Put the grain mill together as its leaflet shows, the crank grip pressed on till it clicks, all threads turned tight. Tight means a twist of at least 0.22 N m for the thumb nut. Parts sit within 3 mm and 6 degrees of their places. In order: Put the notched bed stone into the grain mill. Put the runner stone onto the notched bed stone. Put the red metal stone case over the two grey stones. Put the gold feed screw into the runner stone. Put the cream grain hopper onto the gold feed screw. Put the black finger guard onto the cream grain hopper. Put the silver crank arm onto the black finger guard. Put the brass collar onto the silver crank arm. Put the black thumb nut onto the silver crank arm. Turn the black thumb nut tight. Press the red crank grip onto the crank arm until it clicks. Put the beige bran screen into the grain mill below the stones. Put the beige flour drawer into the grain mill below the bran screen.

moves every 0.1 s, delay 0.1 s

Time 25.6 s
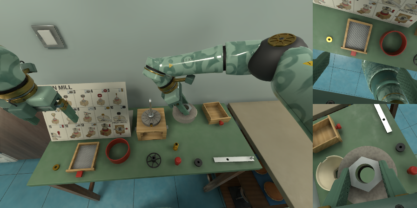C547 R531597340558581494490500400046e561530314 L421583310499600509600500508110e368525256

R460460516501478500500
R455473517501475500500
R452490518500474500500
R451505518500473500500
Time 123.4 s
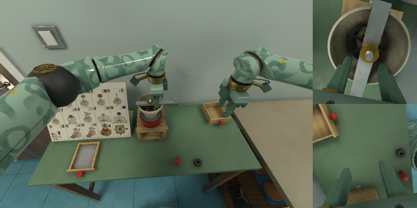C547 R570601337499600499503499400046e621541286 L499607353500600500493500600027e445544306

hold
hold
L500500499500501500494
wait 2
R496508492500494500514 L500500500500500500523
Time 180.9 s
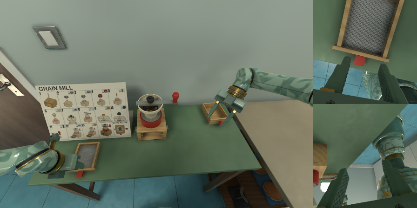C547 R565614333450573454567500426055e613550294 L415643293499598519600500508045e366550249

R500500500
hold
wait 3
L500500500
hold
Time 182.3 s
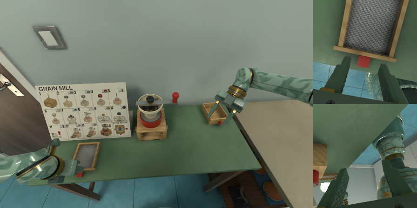C547 R565614333450573454567499426055e613550294 L414648291499598521600500506045e366552249

L501524499
L500516499
L500508499
hold
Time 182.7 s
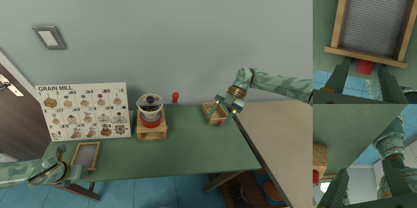C547 R565614333450573454567499426055e613550294 L414658291498598521600500506045e368557253

hold
hold
L500500500500500500460
L500500500500500500460
L500500500500500500463
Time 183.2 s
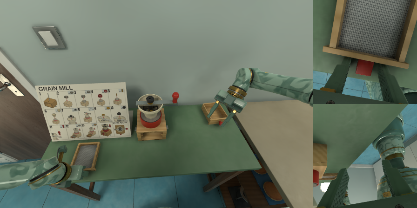C547 R565614333450573454567499426055e613550294 L415659291499598521600500506037e368557253

hold
hold
L500499499
L500492499
L499480500
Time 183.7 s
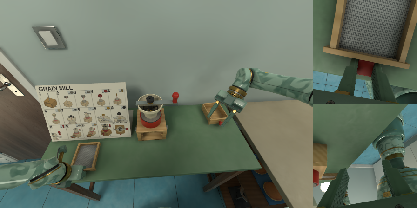C547 R565614333450573454567499426055e613550294 L415659291498598521600500506023e368557253

L507470500
L521465499
L529471498
L529485499500501500500e508496525
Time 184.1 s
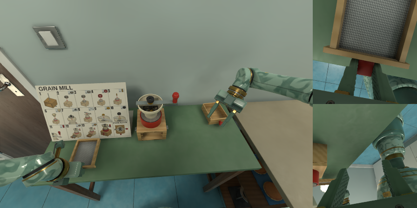C547 R565614333450573454567499426055e613550294 L420647291499598521600500506023e367553251

L527496499e516485545
L522498500499501500500e528467563
L518497500e534466560
L518497500e530480543
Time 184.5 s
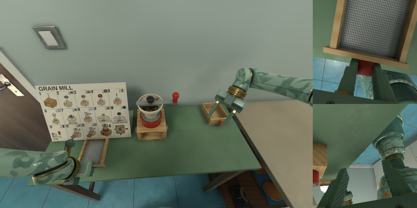C547 R565614333450573454567499426055e613550294 L430644290499598521600500505023e373547268

L515499499e519494524
L507499499e508499509
hold
hold
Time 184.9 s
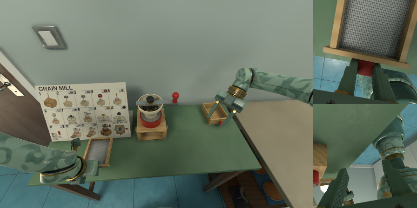C547 R565614333450573454567499426055e613550294 L435644290499598520600500505023e382542280

hold
L512499499500501500500e513500513
L525499497e528498528
L541500496500501501500e550499543
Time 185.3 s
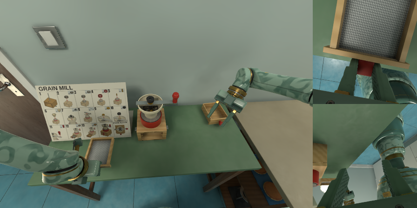C547 R565614333450573454567499426055e614550294 L439644290499598520600500504023e384542282

L551500496501502500500e559504542
L558500497501502500500e553518531
L558500499500502500500
L559500503500502499500
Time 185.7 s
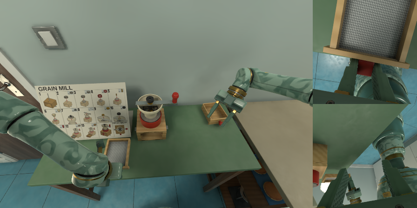C547 R565614333450573454567499426055e613550294 L459644289499598520600501503023e405544298

L560499507501502499500
L557499508501502499500
L552500508
L539500508501502499500e536501504
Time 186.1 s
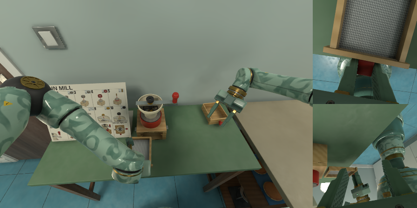C547 R565614333450573454567499426055e613550294 L484644292500598520600501500023e426550304

L527499506e526499502
L514499503
L504499501500500500500
hold
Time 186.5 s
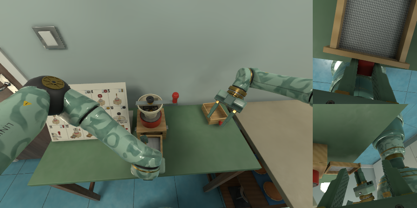C547 R565614333450573454567499426055e613550294 L494644294500598521600500499023e438551305

hold
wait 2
L501499500
L502498501500501499500
L502497502
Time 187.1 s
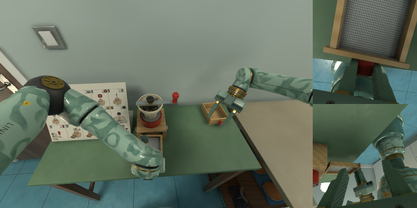C547 R565614333450573454567499426055e613550294 L494644294500598521600500499023e438551305

L501498504
L500499504
L499499504
L498499504
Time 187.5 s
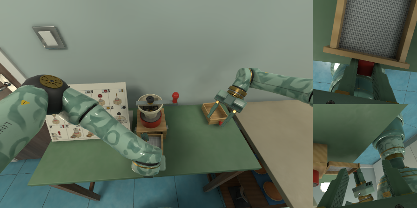C547 R565614333450573454567499426055e613550294 L494644295501598520600499498023e437550306

L497500505
L500500500500500500500
hold
hold
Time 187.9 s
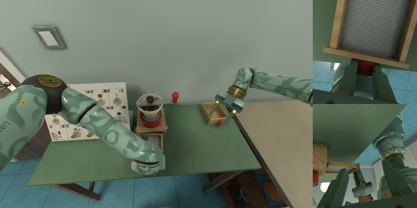C547 R565614333450573454567500426055e613550294 L494644295501598520600499498023e437550306

hold
hold
hold
L499499502
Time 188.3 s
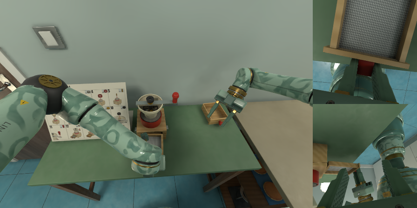C547 R565614333450573454567500426055e613550294 L494644295501598520600499498023e437550306

L499499503
L500499503
hold
hold
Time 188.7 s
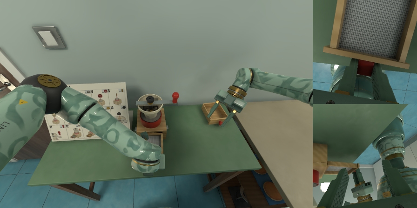C547 R565614333450573454567499426055e613550294 L494644297501598519600499498023e437550306

hold
L499499499501500500500
L497499499
L497499501
L498499503502499500500
L500499505
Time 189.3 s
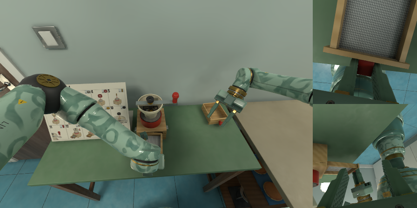C547 R565614333450573454567499426055e613550294 L493644297501598520600499497023e436550306

L500499505
L500499505501499500500
L500499505
hold
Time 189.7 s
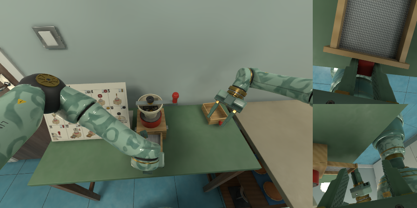C547 R565614333450573454567499426055e613550294 L493644298501598521600499498023e436549306

L500499502
L500499500501499500500
L500499500
hold
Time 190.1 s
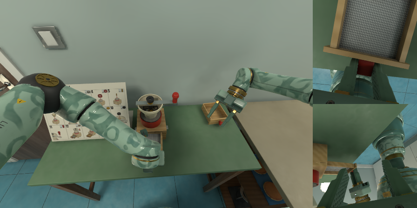C547 R565614333450573454567499426055e613550294 L493644299501598521600499498023e436549306

L502499505500497500500
L506499514500494500500
L506499525500494500500
L503499533
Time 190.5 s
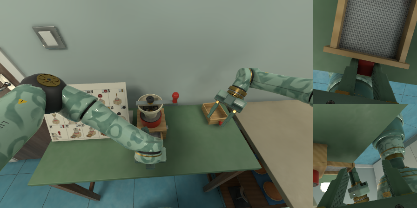C547 R565614333450573454567500426055e613550294 L495644304500598520600500504023e437549306

L499499538501499500500
L498499540
L498499537
L498499532
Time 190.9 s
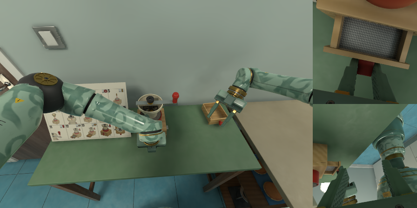C547 R565614333450573454567499426055e613550294 L495644319499598520600500506023e436549306

L499498523
L499498511
hold
hold
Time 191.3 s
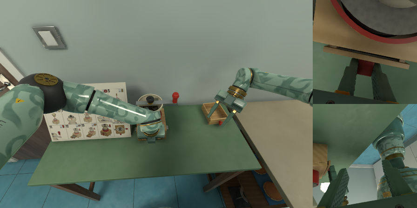C547 R565614333450573454567499426055e613550294 L494644327499598520600500505023e436549306

L500497501
L500497503
L500497505
L500497506501501499500
L501496506
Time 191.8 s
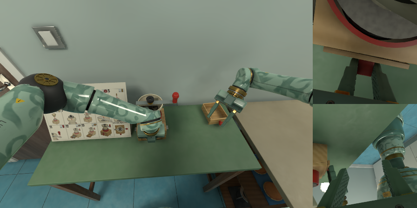C547 R565614333450573454567499426055e613550294 L494644328499598520600500505023e436549306

L500499499501500500500
L500498499
hold
hold
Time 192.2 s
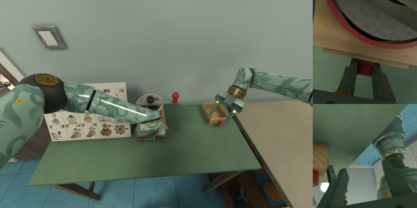C547 R565614333450573454567499426055e613550293 L494644328499598520600499505023e436549305

hold
hold
L500499499
hold
hold
